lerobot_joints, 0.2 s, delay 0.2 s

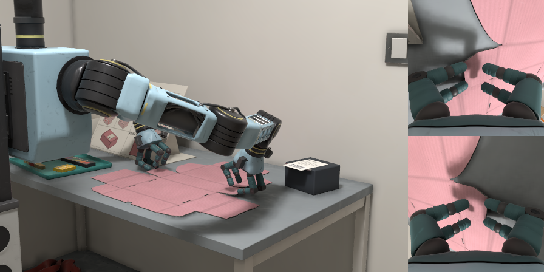R joints 64 27 -66 54 -91 76 -72, 596 -151 14, 0 43 -90, 1 -90 -43, 21, tips 19 -17 109, 19 20 111, -19 20 111, -19 -17 109. L joints 65 32 -70 56 -87 74 -73, 593 184 12, 1 -42 -91, 1 -91 42, 22, tips 19 17 109, 19 -21 112, -19 -21 112, -19 16 109. Torso joints 649. Base. Camera -595 -1122 485, 72 67 -20, 68 -73 0
{"right_j1.pos": 63.8, "right_j2.pos": 27.1, "right_j3.pos": -66.2, "right_j4.pos": 53.6, "right_j5.pos": -91.1, "right_j6.pos": 75.6, "right_j7.pos": -72.0, "right_grip.pos": 19, "right_thumb_x.pos": 18.6, "right_thumb_y.pos": -16.9, "right_thumb_z.pos": 109.4, "right_index_x.pos": 18.6, "right_index_y.pos": 20.2, "right_index_z.pos": 111.3, "right_middle_x.pos": -18.6, "right_middle_y.pos": 20.3, "right_middle_z.pos": 111.2, "right_ring_x.pos": -18.6, "right_ring_y.pos": -16.7, "right_ring_z.pos": 109.1, "left_j1.pos": 65.0, "left_j2.pos": 32.3, "left_j3.pos": -70.3, "left_j4.pos": 55.6, "left_j5.pos": -86.5, "left_j6.pos": 73.7, "left_j7.pos": -73.2, "left_grip.pos": 19, "left_thumb_x.pos": 18.6, "left_thumb_y.pos": 16.5, "left_thumb_z.pos": 109.0, "left_index_x.pos": 18.6, "left_index_y.pos": -21.2, "left_index_z.pos": 112.3, "left_middle_x.pos": -18.6, "left_middle_y.pos": -21.2, "left_middle_z.pos": 112.0, "left_ring_x.pos": -18.6, "left_ring_y.pos": 16.5, "left_ring_z.pos": 108.8, "t1.pos": 648.7, "forward.pos": 0.0, "left.pos": 0.0, "turn_left.pos": 0.0}

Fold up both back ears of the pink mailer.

{"right_j1.pos": 62.6, "right_j2.pos": 28.5, "right_j3.pos": -61.4, "right_j4.pos": 54.6, "right_j5.pos": -84.6, "right_j6.pos": 76.3, "right_j7.pos": -74.9, "right_grip.pos": 13, "right_thumb_x.pos": 18.6, "right_thumb_y.pos": -17.0, "right_thumb_z.pos": 109.5, "right_index_x.pos": 18.6, "right_index_y.pos": 14.6, "right_index_z.pos": 108.1, "right_middle_x.pos": -18.6, "right_middle_y.pos": 14.8, "right_middle_z.pos": 108.6, "right_ring_x.pos": -18.6, "right_ring_y.pos": -16.7, "right_ring_z.pos": 109.2, "left_j1.pos": 63.9, "left_j2.pos": 33.4, "left_j3.pos": -65.7, "left_j4.pos": 55.9, "left_j5.pos": -79.9, "left_j6.pos": 74.9, "left_j7.pos": -76.3, "left_grip.pos": 13, "left_thumb_x.pos": 18.6, "left_thumb_y.pos": 16.6, "left_thumb_z.pos": 109.1, "left_index_x.pos": 18.6, "left_index_y.pos": -13.6, "left_index_z.pos": 107.8, "left_middle_x.pos": -18.6, "left_middle_y.pos": -15.2, "left_middle_z.pos": 109.0, "left_ring_x.pos": -18.6, "left_ring_y.pos": 16.7, "left_ring_z.pos": 109.0, "t1.pos": 648.8, "forward.pos": 0.0, "left.pos": 0.0, "turn_left.pos": 0.0}
